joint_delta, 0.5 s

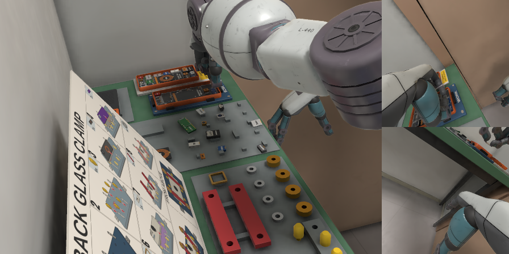R joints -16 13 -15 121 -6 -62 20, 351 -147 676, -9 -2 -100, 99 3 -9, 119, tips 21 -14 152, 30 130 154, 6 130 154. L joints 71 29 -85 100 66 -46 -4, 586 -113 886, 1 -3 -100, -28 96 -4, 2, tips 24 -42 133, 27 -73 136, 9 -55 83. Torso joints 553. Base. Camera 585 902 1407, 6 -84 -54, -99 1 -11

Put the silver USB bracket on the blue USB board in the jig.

Rt500500500i500500500m500500500 L487497496488491512492498t501497499i500503499m500500500 B500500500
